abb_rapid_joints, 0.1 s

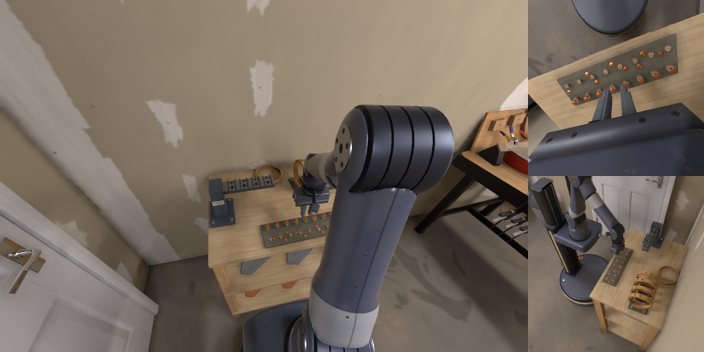R joints 14 25 103 0 51 -13, 426 -88 123, 1 0 -100, 1 100 0, 18. Torso joints 539. Base. Head -10 43. Camera 23 139 711, 72 -12 -68, -17 -99 0
MoveAbsJ [13.6,25.1,102.9,0.1,51.5,-13.2], vmax, fine, tool0;
g_MoveTo 17.6;
Set_torso [539.5];
Set_base [0.0,0.0,0.0];
Set_head [-9.7,42.9];

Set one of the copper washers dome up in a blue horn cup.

MoveAbsJ [13.3,25.0,103.0,0.1,51.4,-13.4], vmax, fine, tool0;
Set_base [0.2,0.2,0.0];
